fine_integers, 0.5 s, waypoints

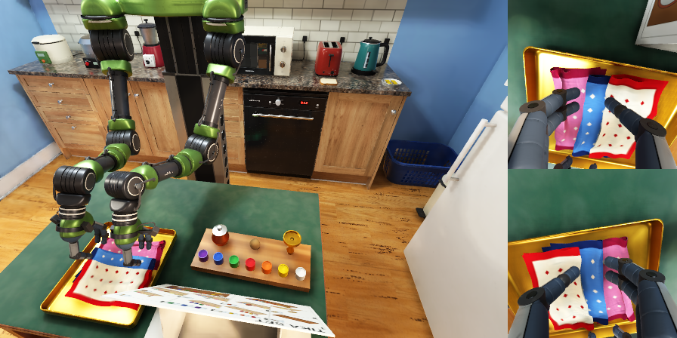R 671 -89 864, -5 0 -100, -100 7 5, 36, tips 0 -27 146, 12 26 147, -12 26 147. L 670 65 863, -5 0 -100, 100 7 -5, 35, tips 0 27 146, 12 -26 147, -12 -26 147. Base. Camera 1037 466 1534, -77 -11 -63, -14 99 0
67074,-8890,86351,21228,-22673,-537,3559,0,-2693,14576,1152,2562,14684,-1151,2589,14689,66975,6506,86327,-21127,-22745,571,3521,0,2665,14594,1152,-2566,14676,-1152,-2568,14676,0,0,0

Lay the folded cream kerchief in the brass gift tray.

64358,-9275,90474,21552,-23118,231,5683,0,-3721,14580,1151,3589,14690,-1152,3598,14695,64276,6867,90463,-21515,-23161,-235,5689,0,3728,14599,1152,-3605,14682,-1151,-3607,14681,7,-6,-1
